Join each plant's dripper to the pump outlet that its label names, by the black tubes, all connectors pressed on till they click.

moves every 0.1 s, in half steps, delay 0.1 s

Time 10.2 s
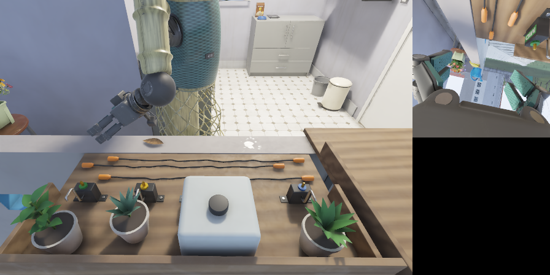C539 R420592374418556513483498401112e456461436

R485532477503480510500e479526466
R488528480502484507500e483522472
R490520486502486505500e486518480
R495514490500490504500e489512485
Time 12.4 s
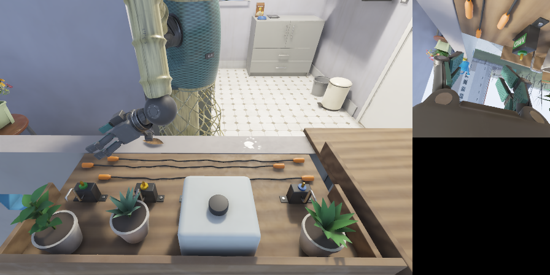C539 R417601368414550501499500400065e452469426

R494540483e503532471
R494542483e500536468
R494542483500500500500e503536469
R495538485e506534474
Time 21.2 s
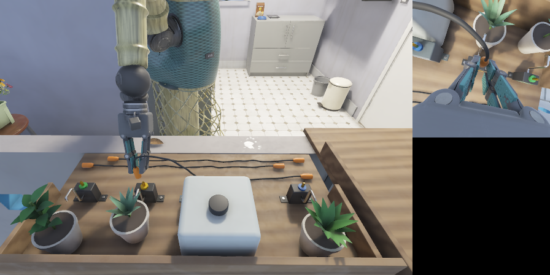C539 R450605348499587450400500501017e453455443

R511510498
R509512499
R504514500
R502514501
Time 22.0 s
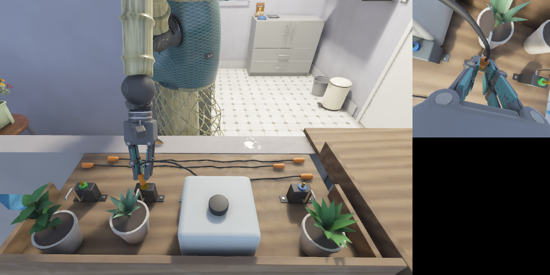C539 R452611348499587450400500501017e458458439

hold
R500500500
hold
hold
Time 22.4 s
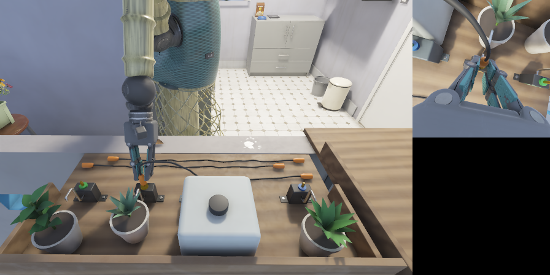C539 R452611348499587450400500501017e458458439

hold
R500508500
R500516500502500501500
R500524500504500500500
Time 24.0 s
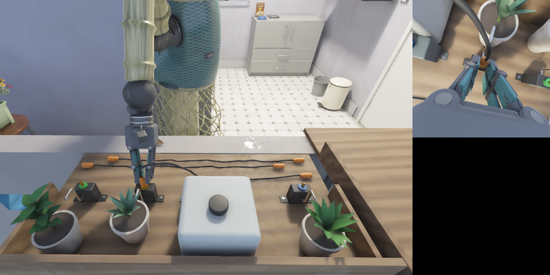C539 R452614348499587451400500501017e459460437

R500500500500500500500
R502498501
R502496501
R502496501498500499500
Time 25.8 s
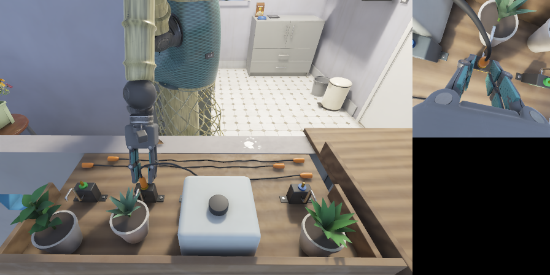C539 R452614348499587451400500501032e459460437

hold
R501498503
R503494508
R511488521
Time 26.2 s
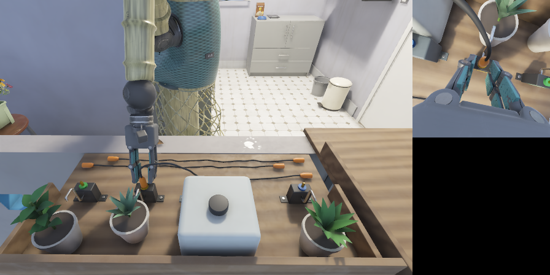C539 R452614348499587451400500501032e459460438

R520484538
R542476546507508492500
R568466547518518481500
R584462543525526473500
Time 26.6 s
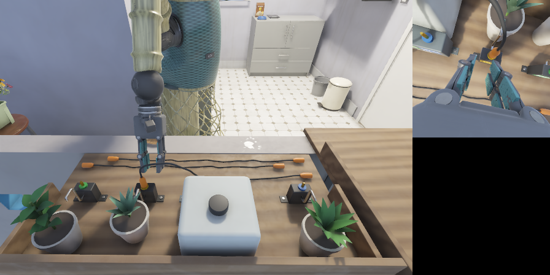C539 R461609357502590456401506508032e455454444

R596464535529530468503
R614466527532530467500
R626466524531530469503
R630468520531530469500e446524469
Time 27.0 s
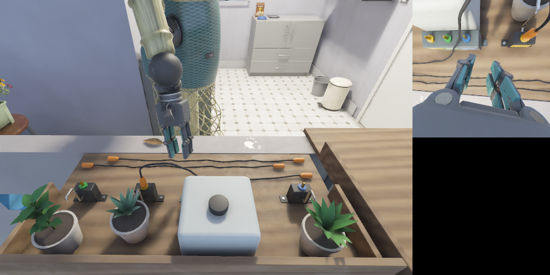C539 R485602364515595474409523533036e437453444

R634470515529528468500e457532460
R635476511529528468500e477536455
R636482509529528468500e493540450
R639486506529528468500e502546445
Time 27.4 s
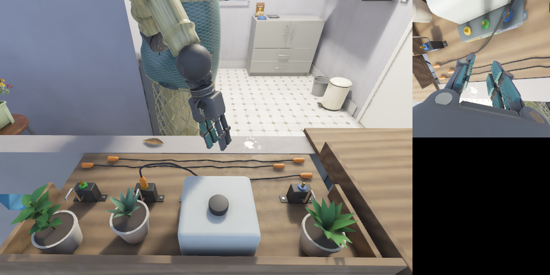C539 R513597367532594490425532558036e434459435

R638490503527528470504e507552443
R637494501527530468500
R634500498530530466500
R626508495530530466500
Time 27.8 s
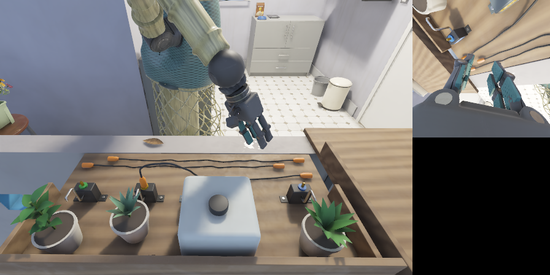C539 R543596367551586500447532579040e438471424

R620516494531532465500
R612524493531534463500
R602532492534536462500
R583538491533536463500
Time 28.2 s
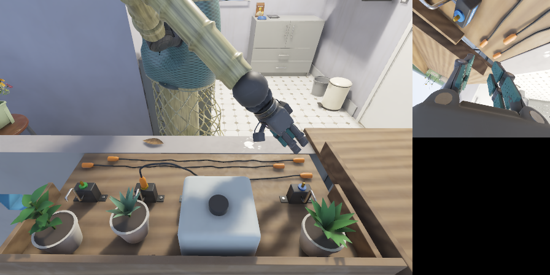C539 R568601366571570503475520595040e439490409

R564542490533534463500
R546544492527528468500
R529548492520522476500
R517544494513516483500
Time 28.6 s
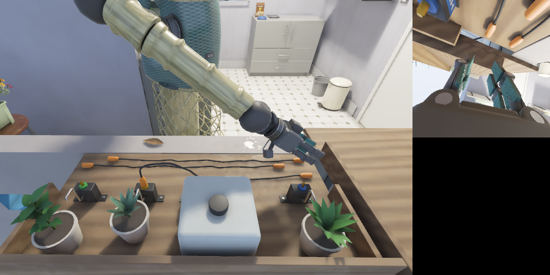C539 R579611365584554500498503600040e432517396

R508534495
R501520496
R500512500
hold
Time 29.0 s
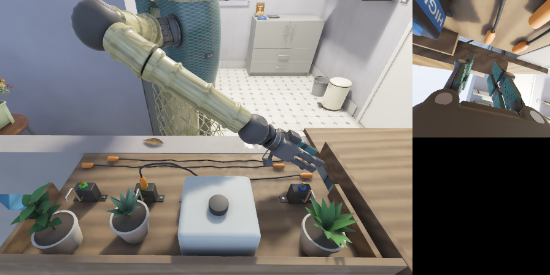C539 R580616364586551498502501600040e430526393

R500502500
hold
hold
hold
hold
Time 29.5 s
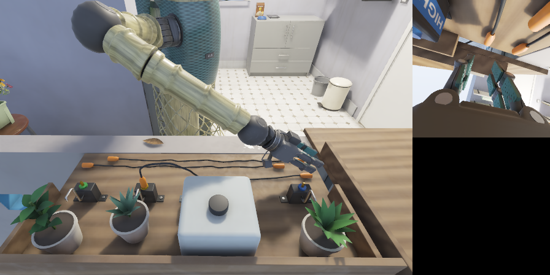C539 R580617364586551498502501600040e430527393

hold
R499500502
hold
R501500503
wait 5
R502502501500500500486
R502508501
R502520501501500498500
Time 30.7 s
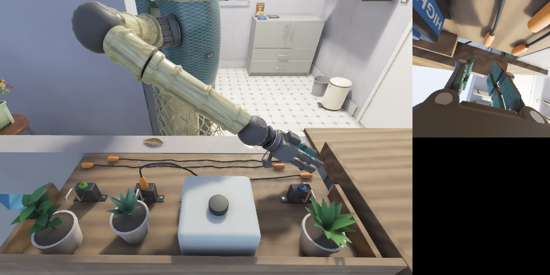C539 R580618364586551498502501600025e430528393

R502532501501498498500
R503540499
R502540501
R499534502
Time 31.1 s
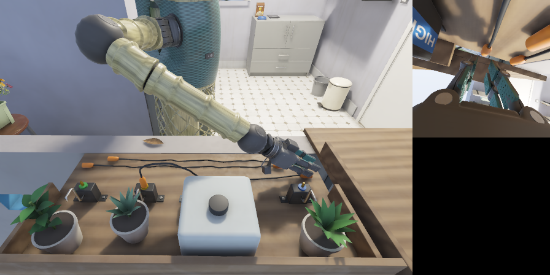C539 R580626364587550499501500600026e430535391

R500524500
R500514500
R502508501
R501502503
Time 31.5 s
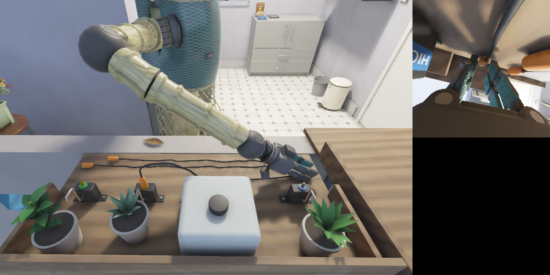C539 R580630364587550499501500600026e430539390

hold
R499500502500500500474
hold
hold
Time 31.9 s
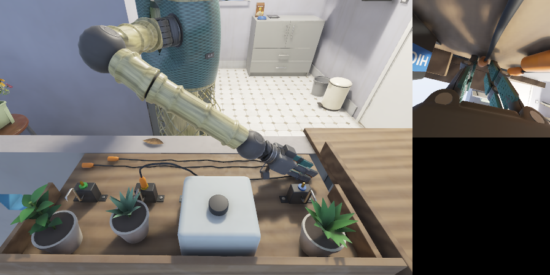C539 R580630364587550499501500600016e430539390

hold
hold
hold
R502492501
R500480500
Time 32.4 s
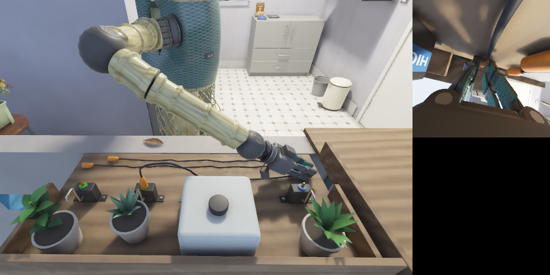C539 R580629364587550499501500600016e430539391

R497454501
R494432500499498502500
R488418498493492506500
R484418498489488513500
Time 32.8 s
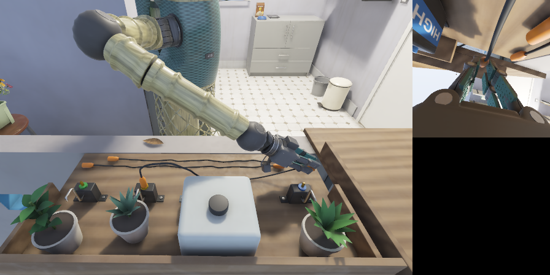C539 R579616364586551500498502600016e430526393

R478420496485484518500
R471422493478480524500
R463422490475476527500
R453424488471472532500
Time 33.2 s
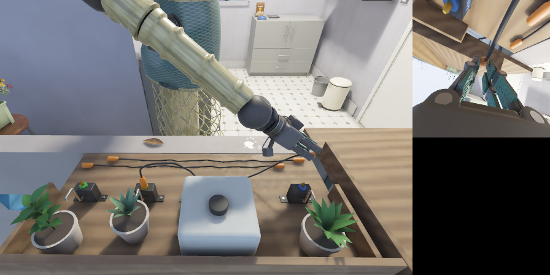C539 R572599362577563503483515597016e437497404

R441428486467468535500
R427436483466466538500e535394576
R421448483466466538500e529412571
R415462480464464538500
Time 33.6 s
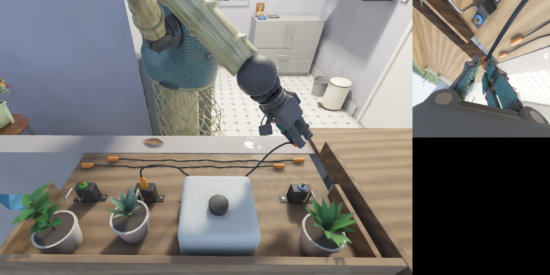C539 R557585359558581502455530584016e443475420

R413476482463464540500
R412490484463464540500
R414500484463464540500
R418514484463464540500
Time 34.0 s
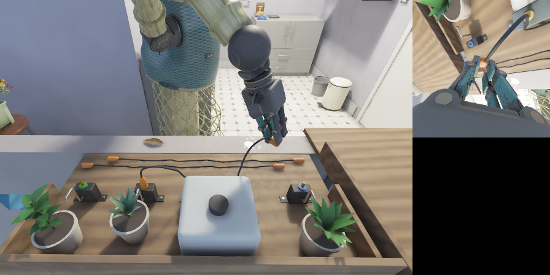C539 R538583355535593491426533559016e448463432

R423524483463462541500
R430534486461462541500
R439540487461462541500e588478551
R449546489461464541500e609488552
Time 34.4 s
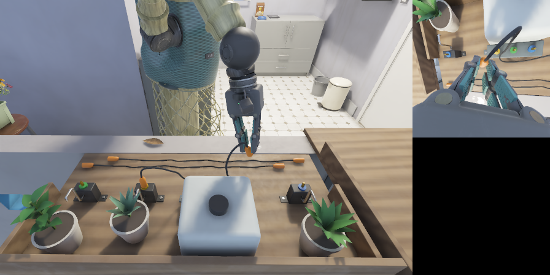C539 R523589351513595471406521527016e461456442

R457550490463464540500e637500557
R469550492471470532500
R479550492479480522500
R488542493487490512500
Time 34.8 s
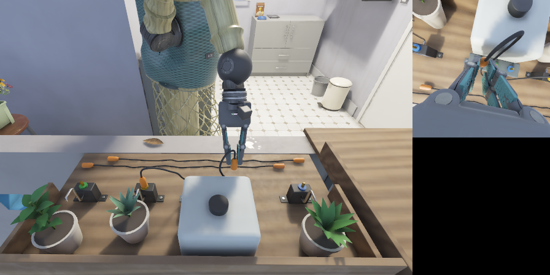C539 R516600349501588452400502503016e486459451

R493532495496496505500
R498520499
R500510500
R499504502
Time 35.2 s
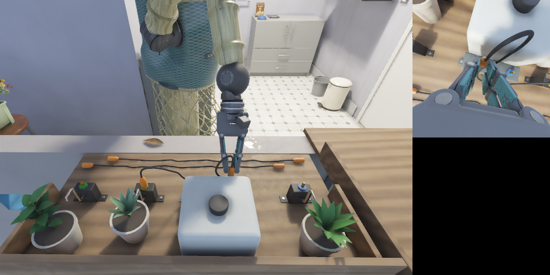C539 R515604348500587451400500501016e492462451

hold
hold
hold
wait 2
R507502498
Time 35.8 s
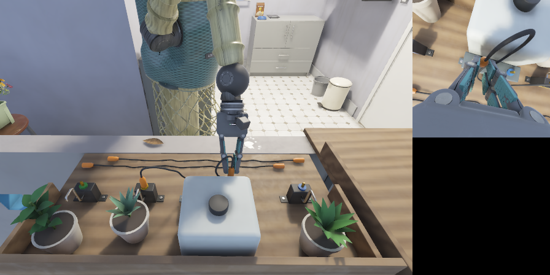C539 R515605348500587451400500501016e492462451

R514506497
R516510498497500501500
R516512498
R511514498
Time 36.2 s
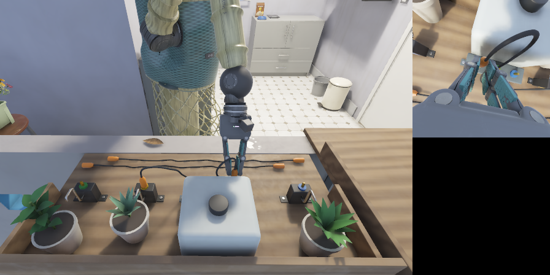C539 R518607348499586450400500501016e496464451

R504514500
R501514498
R500514500
R502512501
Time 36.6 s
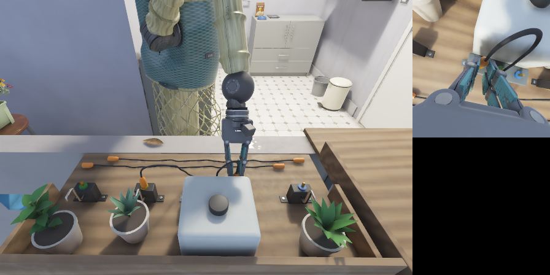C539 R518610347499586450400500501016e499467450

R501510503
hold
hold
R500500500
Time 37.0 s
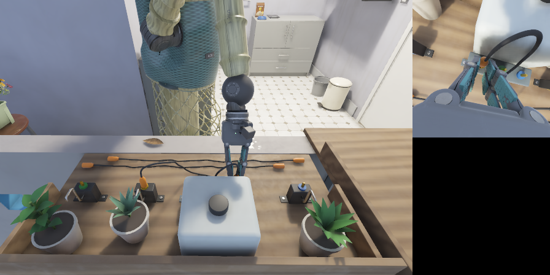C539 R518611348499586449400500501016e500468450

hold
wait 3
R498500499
hold
hold
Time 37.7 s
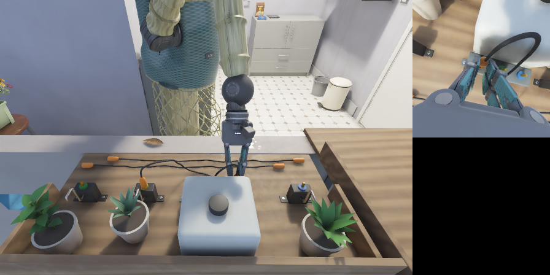C539 R518611347499586450400500501016e499468450

hold
R500510500502500501500
R500518500
R500524500504500500500
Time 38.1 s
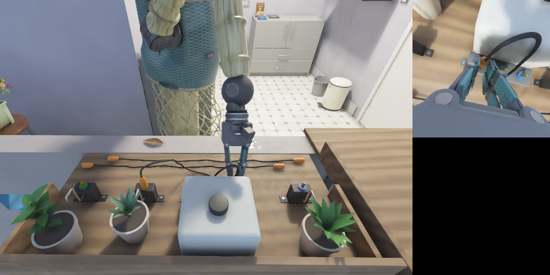C539 R518613347500587450400500501016e500468449

R498526499506500500500
R499532497
R499534497508500501500
hold
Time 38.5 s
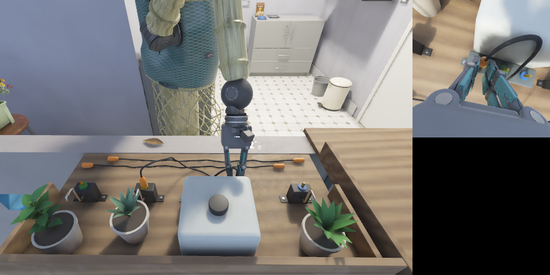C539 R518614347500587450400500501016e499469447

hold
R498522499506500500500
R498514499504500501500
R498508499502500501500
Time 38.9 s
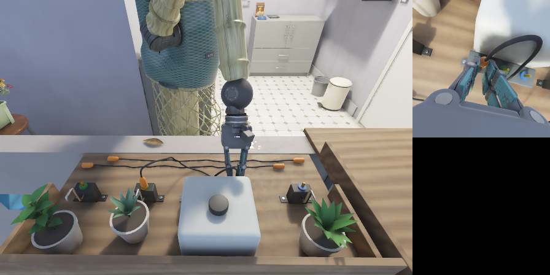C539 R518614347500587450400500501016e500469448

R500502500500500500500
R500498500
hold
R500496500
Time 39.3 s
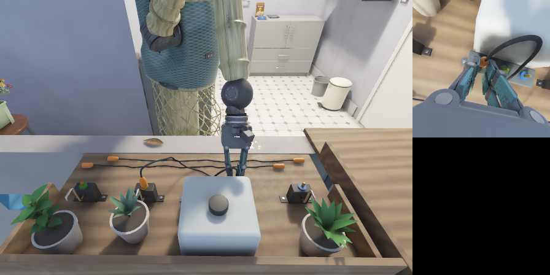C539 R518614347500587450400500501016e500469448

hold
hold
R500500500
hold
hold
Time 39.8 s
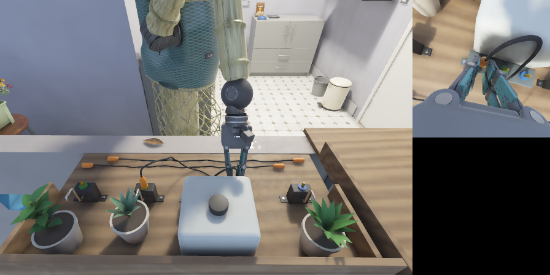C539 R518614347500587451400500501016e499469448

hold
R500500500500500500516
hold
hold
hold
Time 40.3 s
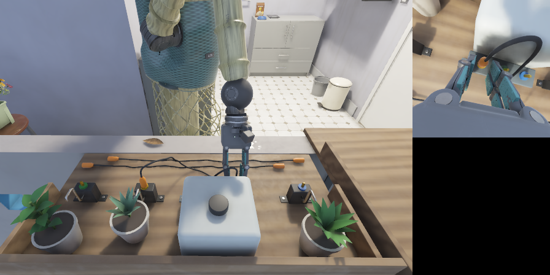C539 R518614347500587451400500501032e499469448

R500498504
R499496508
R502492518
R506486534500502500500
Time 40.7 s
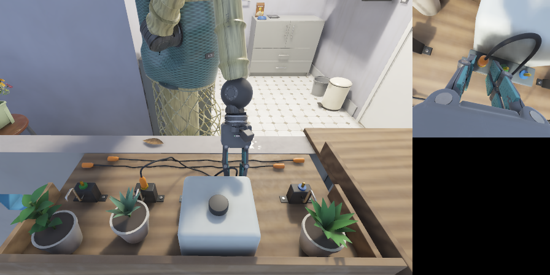C539 R518614349500587451400500501032e500468449

R514478548505508493500
R524472554517518483500
R531468553530528473500
R536470546537534465500
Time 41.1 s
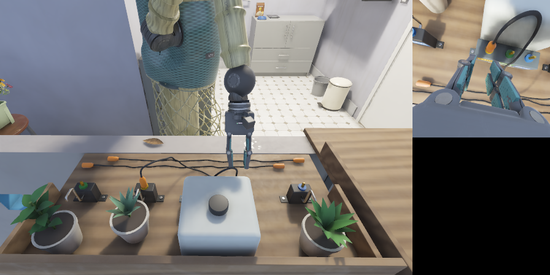C539 R523608360504592460402511514032e488460450

R544472541538536461503
R553472540538538461500
R559474537538538461505
R560482534541538460500e389532432
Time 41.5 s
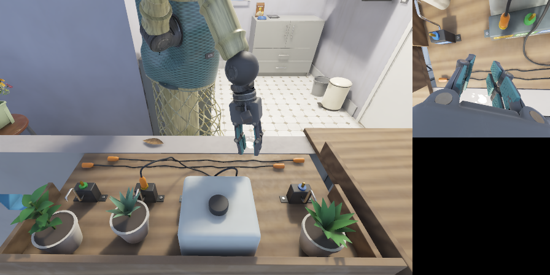C539 R534602369523596482416529546037e463459439

R558488527541538460500e395544428
R558496522539538459500
R556504521539538459500
R553510518540538457500
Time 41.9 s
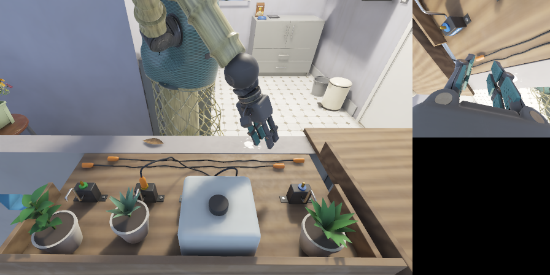C539 R546601374548588499443532576037e444470425

R547518512540538457503
R540528507542540458500
R532536506540540457500
R524540505537538460500
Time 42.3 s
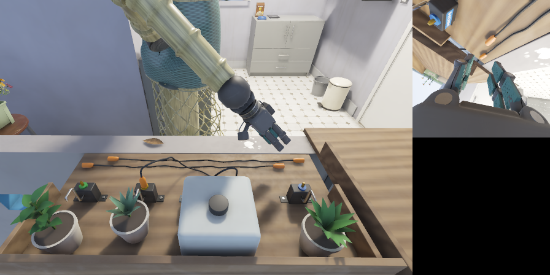C539 R556607376572569505476518595040e425493408

R515542501535534464500
R508542497527526470500
R504542495517518479500
R501536498509510488500
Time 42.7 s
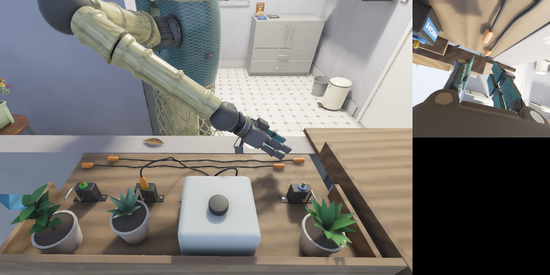C539 R558616376585552501498501600040e409523397

R500526500504504495500
R500514500
R500508500
hold
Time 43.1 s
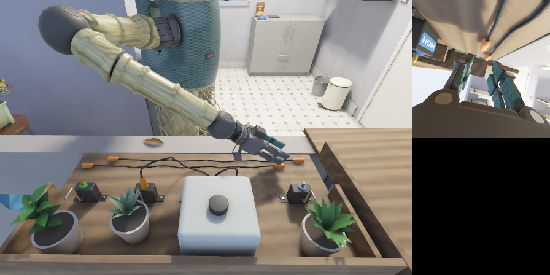C539 R558620376586551500500500600040e407529396

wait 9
R501498503
hold
hold
hold
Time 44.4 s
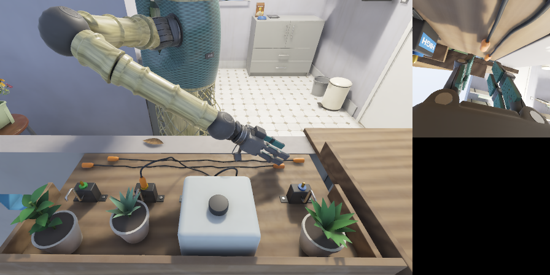C539 R558620376586550500500500600040e407530396

R504504500500500500486
R507510498500498500500
R508522495
R509532493498496499500
R508536497
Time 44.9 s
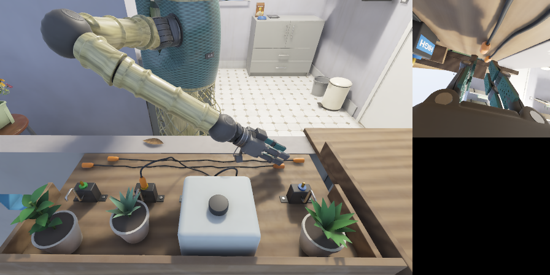C539 R560624375586551501499500600026e409534395

R503532499
R502520501
R499510502
hold
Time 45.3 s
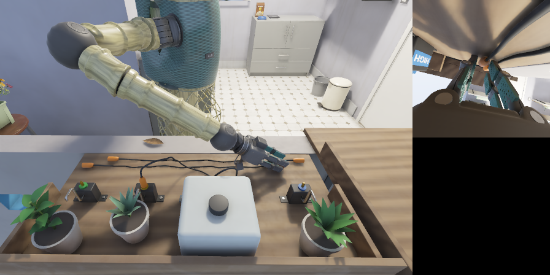C539 R560630375586550502497500600026e409538394

hold
hold
R501502503500500500474
hold
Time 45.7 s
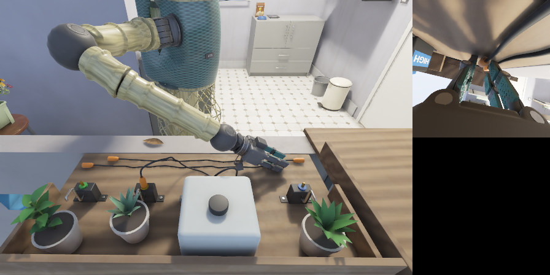C539 R560630375587550502498500600026e409539394

R500502500
hold
hold
hold
R501496498
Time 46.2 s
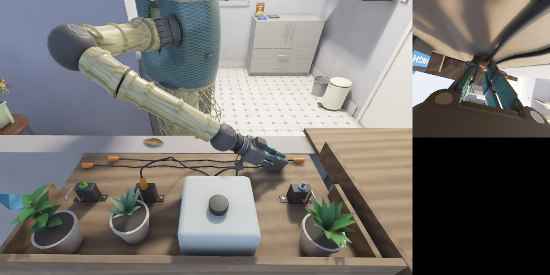C539 R560630375587550502497500600017e409539394

R501490498
R501472498499500502500
R501454498496496505500
R504448495489488511500
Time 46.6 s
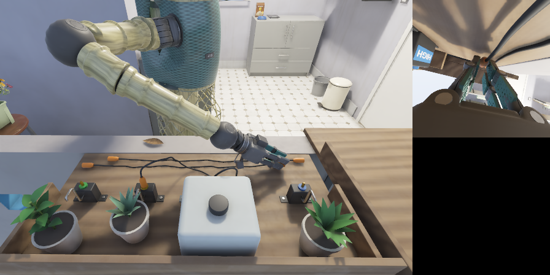C539 R560624374586551503496501600017e410532395

R507450492482482519500e557388520
R508450486475478525500e576368531
R505448481470472529500
R507446477466470534500
